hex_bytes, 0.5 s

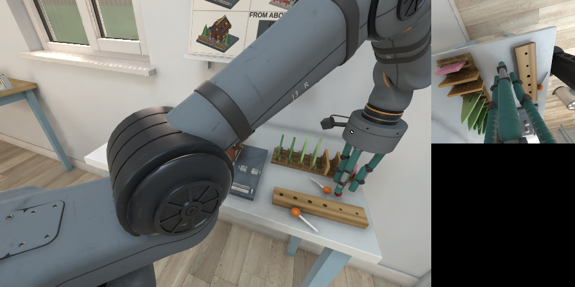R 350 382 373, 0 100 0, 15 0 -99, 32. Base. Camera 1248, 1 56 83, 100 -1 0

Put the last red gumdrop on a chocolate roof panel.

7F77F3902800800800C0B800800800
